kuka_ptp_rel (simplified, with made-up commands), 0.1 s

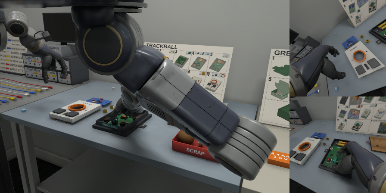R joints 70 51 -120 128 16 -48 89, 361 -13 54, -2 66 -75, 100 2 0, 19, tips 14 22 124, 15 69 125, 6 44 68, -10 41 60, -21 40 54. L joints 95 95 -86 134 71 -61 47, 368 284 152, 0 0 -100, -100 0 0, 69, tips 15 -5 124, 24 -88 126, 6 -89 126, -10 -40 66, -21 -39 60. Torso joints 519. Base. Camera -270 -466 382, 83 45 -32, 48 -88 0

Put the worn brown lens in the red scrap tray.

R: PTP_REL {A1 -3.22, A2 1.12, A3 4.14, A4 1.04, A5 2.57, A6 -4.04, A7 0.11}
R: GRIP(14.3)
R: SET_thumb({thumb_x 0.8, thumb_y 2.3, thumb_z -0.3})
R: SET_index({index_x 0.0, index_y -2.0, index_z 0.0})
R: SET_middle({middle_x 0.0, middle_y -0.5, middle_z 2.2})
R: SET_ring({ring_x 0.0, ring_y -0.5, ring_z 2.0})
R: SET_little({little_x 0.0, little_y -0.5, little_z 1.5})
L: PTP_REL {A1 0.02, A2 -0.03, A3 -0.05, A4 0.01, A5 -0.06, A6 0.02, A7 0.00}
L: GRIP(68.9)
